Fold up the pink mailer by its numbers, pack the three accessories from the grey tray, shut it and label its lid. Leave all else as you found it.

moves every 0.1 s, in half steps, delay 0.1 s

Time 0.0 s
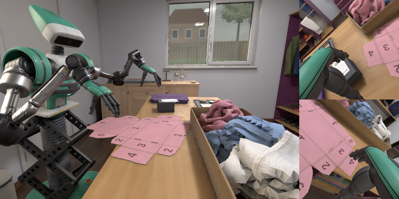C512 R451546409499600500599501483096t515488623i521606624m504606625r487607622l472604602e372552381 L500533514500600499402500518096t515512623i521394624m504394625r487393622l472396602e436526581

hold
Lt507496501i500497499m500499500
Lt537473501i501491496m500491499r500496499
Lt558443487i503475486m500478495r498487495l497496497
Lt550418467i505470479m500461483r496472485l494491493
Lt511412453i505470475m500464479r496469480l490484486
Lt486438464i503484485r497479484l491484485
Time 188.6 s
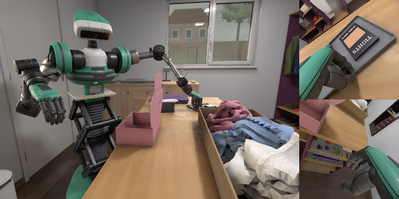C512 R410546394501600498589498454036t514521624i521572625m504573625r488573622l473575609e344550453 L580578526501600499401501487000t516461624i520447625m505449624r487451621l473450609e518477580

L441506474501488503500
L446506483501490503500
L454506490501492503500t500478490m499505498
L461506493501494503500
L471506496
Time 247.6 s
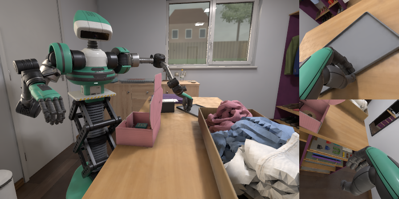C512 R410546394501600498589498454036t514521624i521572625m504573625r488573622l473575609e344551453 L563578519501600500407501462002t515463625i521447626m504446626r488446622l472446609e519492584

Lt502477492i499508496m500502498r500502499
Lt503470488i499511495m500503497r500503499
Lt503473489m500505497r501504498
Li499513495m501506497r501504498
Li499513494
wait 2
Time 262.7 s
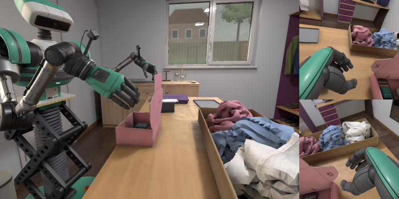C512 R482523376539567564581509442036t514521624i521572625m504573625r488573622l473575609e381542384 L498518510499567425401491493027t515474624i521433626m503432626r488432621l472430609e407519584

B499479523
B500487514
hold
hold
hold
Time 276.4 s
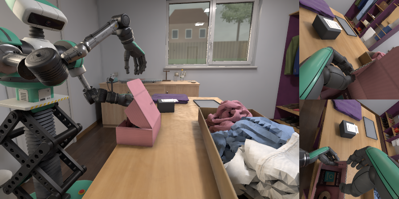C512 R477506447494599490553511584050t515514625i521579625m504579625r487580622l472582609e417500384 L489550461585525454455491411000t515463624i521450624m504448625r487452622l472450610e397553533

hold
R503500499
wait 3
R498506499
R494514499
R489524499
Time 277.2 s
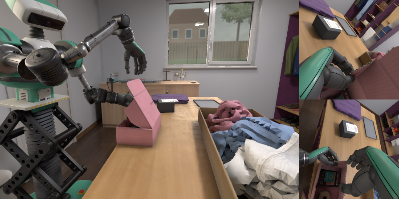C512 R477507447494599490553511584050t515514625i521579625m504579625r487580622l472582609e417500384 L489550461585525454455491411000t515463624i521450624m504448625r487453621l472450610e397553533

R485530499503500499500
R479534501
R476532503
R476536503
R478536504 Lt501481493m500504498r500497502
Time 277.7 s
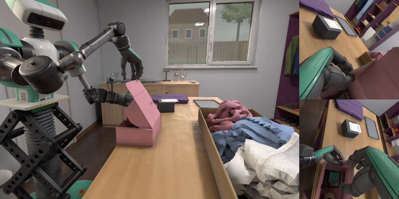C512 R472514447495600491553510584050t515514625i521579625m504579625r487580622l472582609e414507380 L489550461585525454455491411000t514462624i521449624m504447625r488457619l472450610e397553533

R483542503m499502501 L501500498500502500500
R488548501m499504501 L501498498
R494552499498500504500r501501501
R499552497m498507502r502501501
R505542496
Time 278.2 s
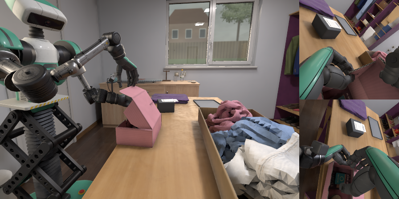C512 R467522448496600492553509584048t515514625i521579625m506575624r487579621l472582609e410514377 L489551461585525453454491412000t514461624i521449625m504446626r488454621l472450610e397553533

R506530496m497508501
Rm497508501r501502501
R505506498m496507500
R507488499r500502501
R510470498m497506501
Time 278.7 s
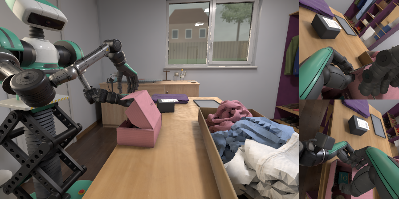C512 R467529448495599491553510584050t515514625i521579625m504579625r489580622l472582609e409516377 L489550461585525453454491412000t515461624i521449625m504447626r488454621l472450610e397553533

R513446497m499505501r499500500
R515432497500504500500
R521438499502518496500m500501500
R526456502505534496500m502497500r500499499
R532480503508552493500m502495499
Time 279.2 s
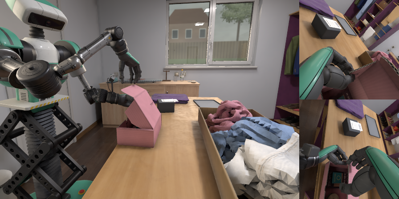C512 R471516447495600492558509581053t515514625i521579625m502585626r488580622l472582609e413509379 L489550461585525453454491412000t515462624i521449625m504447626r488454621l472450610e397553533

R538496506509566491500
R538506506510572489500
R537506508510574489500
R538506506510574489500
R537504508510570489500e513486522
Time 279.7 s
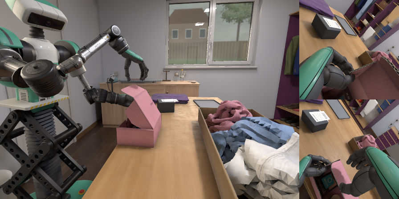C512 R481515449500600502594499534050t515514625i521579625m504580625r488580621l472582609e414509382 L489550461585525453454491412000t515462624i521449625m504447626r488454621l472450610e397553533

R529502506507554490500e514474512 Lt501482493i499513494
R519502503505538494500e511480510
R509502500504520497500
hold
R499500502
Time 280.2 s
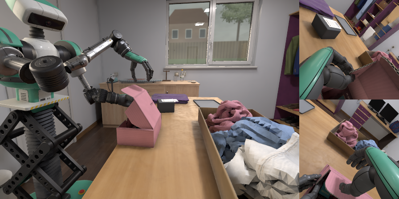C512 R488516450507600506599493490050t515514625i521579625m504580625r488580621l472582609e417506386 L489550461585525453454491412000t515462624i520449625m504447626r488454621l472450610e397553533

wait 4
R497500501
hold
hold
hold
R498506499
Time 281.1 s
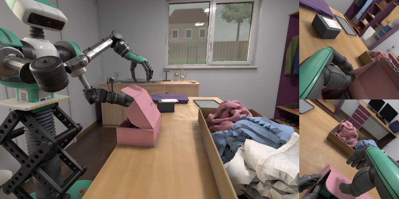C512 R488516450508600506599493489050t515514625i521579625m504580625r488580621l472582609e417506386 L489550461585525453454491412000t515462624i520449625m504447626r488454621l472450610e397553533

R494514499499500502500
R488522496
R487530495500500504500
R487536498
R489536499
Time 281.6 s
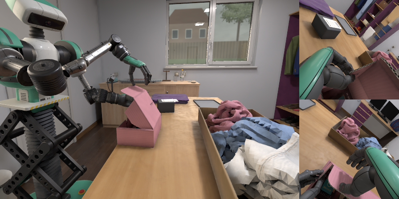C512 R486522450505600506599495489050t515515625i521579625m504580625r488580621l472582609e416508385 L489550461585525453454491412000t515462624i520449625m504447626r488454621l472450610e397553533

R494538499499498493500
R500540500499498484500
R508538497499500484500
R515536497498500490500
R522534496500500504500
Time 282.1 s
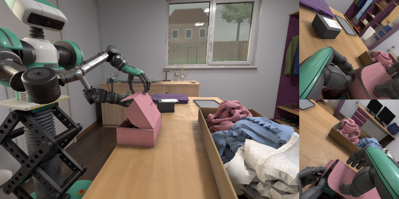C512 R485530450513599506599487490052t515512625i521579625m504580625r488580621l472582609e412515382 L489551461585525453454491412000t515462624i520449625m504447626r488454621l472450610e397553533

R526530493501500516500
R519516494502500528500t500504499
R511502497502500535500t500505499
R503492499502502530500t499506499
R498490499502502523500i500498500m500499500r500496500l500495500
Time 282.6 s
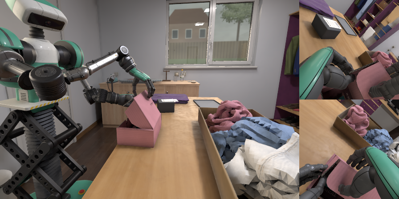C512 R489535449492599507599509490054t516511624i521580625m504580625r488580621l472582609e414513387 L489550461585525453454491412000t515462624i520449625m504447626r488454621l472450610e397553533

R498494499501500512500t500508500i500495500m500498500r500495500l500494500
Ri500494500 Lt502482493
Ri500493499m500497499r500497500
R500500500500500500500t500507500
Rm500497500l500499500
Ri500496500 Lt502486495i500510495m500503498
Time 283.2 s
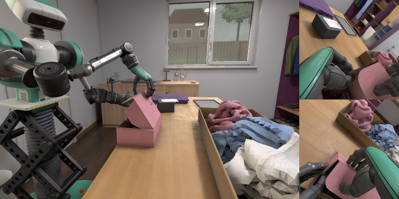C512 R488534449484598508598517490051t515513624i521579625m504579625r488575621l473576609e416511390 L489551461585525453454491412000t515462624i520449624m504447626r488454621l472450610e397553533

R499502502500500504500t500505500i500497500m500499501r500499500 Lt501495499i500503499m500501500
R498502504503500508500t500503500 Lt500501500i500499500m500499500l500499500
R497504505502500510500t500502500i500498500 Lt500501500i500498500m500498500r500498500l500498500
R497504505502500510500t500502500m500499500 L500498500t500501500i499498500m500498500r500497500l500497500
L491494504t500502500i499498500m500497500r500496500l500497500
